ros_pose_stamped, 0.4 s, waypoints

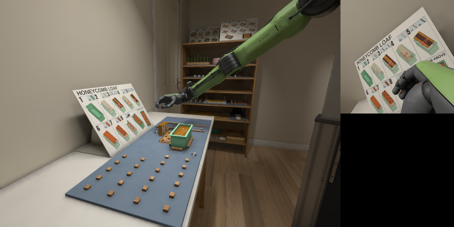R 289 -698 161, 85 43 -30, 45 -89 1, 44, tips 15 17 124, 24 76 125, 6 76 125, -10 40 66. Base. Camera 816 -54 330, -64 -72 -25, -75 67 -1
pose: {position: {x: 0.2885, y: -0.6982, z: 0.1610}, orientation: {x: -0.785, y: -0.190, z: -0.575, w: 0.133}}
gripper: {position: 0.0438}
thumb: {thumb_x: 0.0152, thumb_y: 0.0174, thumb_z: 0.1244}
index: {index_x: 0.0235, index_y: 0.0763, index_z: 0.1253}
middle: {middle_x: 0.0062, middle_y: 0.0761, middle_z: 0.1251}
ring: {ring_x: -0.0100, ring_y: 0.0403, ring_z: 0.0662}
base: {forward: 0.0000, left: 0.0000, turn_left: 0.000}

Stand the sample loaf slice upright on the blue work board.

pose: {position: {x: 0.2887, y: -0.6981, z: 0.1018}, orientation: {x: -0.785, y: -0.190, z: -0.575, w: 0.133}}
thumb: {thumb_x: 0.0154, thumb_y: 0.0177, thumb_z: 0.1245}
index: {index_x: 0.0235, index_y: 0.0769, index_z: 0.1253}
middle: {middle_x: 0.0062, middle_y: 0.0763, middle_z: 0.1251}
ring: {ring_x: -0.0100, ring_y: 0.0403, ring_z: 0.0658}
